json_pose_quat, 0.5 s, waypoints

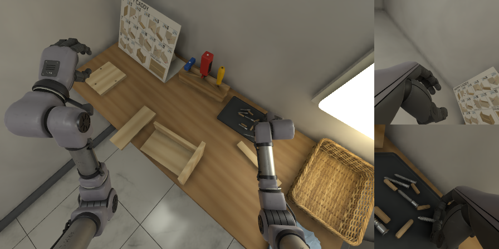R 546 -379 783, 0 0 -100, 89 -45 0, 0, tips 16 37 108, 21 53 109, 5 44 66, -11 40 59, -27 38 54. L 581 293 1169, 74 4 -67, -67 9 -73, 36, tips 15 -21 125, 23 -72 125, 5 -72 125, -13 -73 122, -34 -73 109. Base. Head 0 66. Camera 220 0 1528, 41 0 -91, 0 -100 0
{"right": {"position": [0.546, -0.379, 0.783], "rotation": [0.001, -0.851, -0.525, 0.000], "gripper": 0.000, "thumb": [0.016, 0.037, 0.108], "index": [0.021, 0.053, 0.109], "middle": [0.005, 0.044, 0.066], "ring": [-0.011, 0.040, 0.059], "little": [-0.027, 0.038, 0.054]}, "left": {"position": [0.581, 0.293, 1.169], "rotation": [0.310, -0.622, 0.670, -0.260], "gripper": 0.036, "thumb": [0.015, -0.021, 0.125], "index": [0.023, -0.072, 0.125], "middle": [0.005, -0.072, 0.125], "ring": [-0.013, -0.073, 0.122], "little": [-0.034, -0.073, 0.109]}, "base": [0.000, 0.000, 0.000], "head": [0.000, 1.150]}

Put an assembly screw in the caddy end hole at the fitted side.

{"right": {"position": [0.546, -0.379, 0.817], "thumb": [0.017, 0.041, 0.107], "index": [0.021, 0.050, 0.108], "middle": [0.005, 0.044, 0.064], "ring": [-0.011, 0.041, 0.058], "little": [-0.027, 0.038, 0.053]}, "left": {"ring": [-0.013, -0.074, 0.122]}}
